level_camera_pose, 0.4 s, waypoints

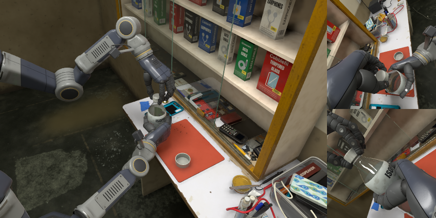R -32 598 697, -28 0 96, 96 -5 28, 33, tips 16 25 122, 21 75 124, 4 70 123, -12 72 121, -28 80 108. L -23 500 670, -2 100 -2, -83 0 56, 20, tips 14 -31 126, 24 -67 128, 2 -66 125, -13 -74 122, -28 -76 109. Camera 699, 0 63 77, 100 0 0
R492649424472500596596495528033t500500500i500500500m500500500r500500500l500500500 L494625418498600498417500556020t500500500i500500500m500500500r500500500l500500500

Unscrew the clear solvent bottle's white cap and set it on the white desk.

R492649424472500596596495528018t501536486i500479496m500491496r501494498l499495501 L494625418498600498404499529006t501458481i498517495m503520490
